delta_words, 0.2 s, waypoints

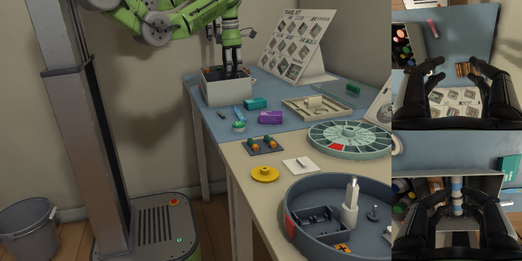R 109 248 1039, -1 100 0, 8 0 -100, 15, tips 18 -16 147, 18 15 147, -18 17 147, -18 -15 147. L 63 152 1347, 0 100 -1, -7 1 100, 45, tips 19 30 147, 18 -30 146, -18 -31 146, -18 31 147. Base. Camera 1147, -4 41 91, 99 11 0

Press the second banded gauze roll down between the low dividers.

R right 5 down 20 away 1 tipaway 0 close 12t500507497i500489495m500490496r500511495 L right 0 close 1t500500500i500500500m500500500r500500500
